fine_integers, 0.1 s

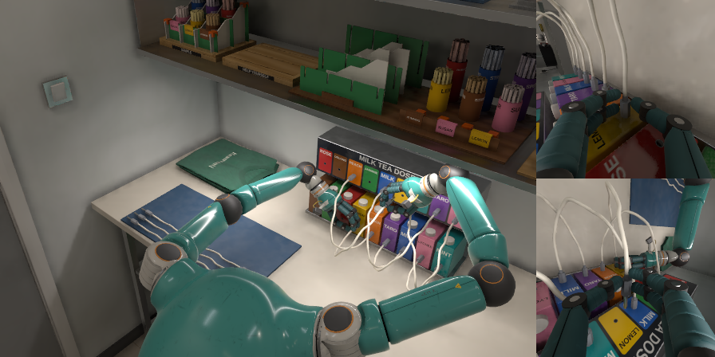R 568 -206 235, 20 65 -73, 9 73 68, 8, tips 0 -12 144, 12 12 146, -12 14 147. L 642 -88 55, -11 -77 -63, 21 60 -77, 14, tips 0 16 145, 12 -15 146, -12 -16 146. Base. Camera -579 -391 1060, 75 37 -55, 44 -90 0
56810,-20630,23469,2314,27786,10785,817,0,-1230,14436,1151,1193,14568,-1152,1401,14651,64225,-8782,5549,-3789,-28057,13421,1371,0,1569,14487,1152,-1451,14609,-1151,-1573,14642,0,0,0

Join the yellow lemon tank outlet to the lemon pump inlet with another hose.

57241,-20678,23026,2362,28227,9986,0,0,-198,14016,1152,471,14261,-1152,392,14248,63603,-7974,5948,-3770,-28070,13410,2237,0,2099,14605,1151,-1895,14658,-1151,-1867,14650,4,-1,0
